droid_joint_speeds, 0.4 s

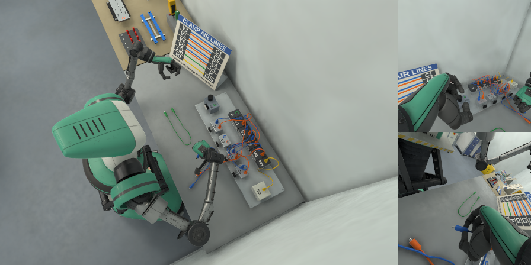R joints 68 58 -64 118 103 -72 -59, 392 -104 108, 11 2 -99, -34 94 -1, 0, tips 16 36 105, 18 57 108, 6 45 63, -10 43 56, -22 42 51. L joints 27 34 32 129 83 -99 34, 410 257 324, 8 -70 -71, -98 9 -20, 12, tips 17 -28 106, 17 -67 108, 7 -44 74, -10 -40 66, -21 -39 59. Torso joints 231. Base. Camera 215 -458 1425, 16 33 -93, 91 -42 0

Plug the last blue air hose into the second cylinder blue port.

[0.09, -0.31, -0.05, 0.15, -1.24, 0.61, 0.81, 1.00, 0.000, 0.000, 0.000, 0.000, 0.000, 0.000, 0.000, 0.000, 0.000, 0.000, 0.000, 0.000, 0.000, 0.000, 0.000, 0.00, 0.00, 0.00, 0.00, 0.00, 0.00, 0.00, 0.87, 0.000, 0.000, 0.000, 0.000, 0.000, 0.000, 0.000, 0.000, 0.000, 0.000, 0.000, 0.000, 0.000, 0.000, 0.000, 0.000, 0.000, 0.000, 0.000]
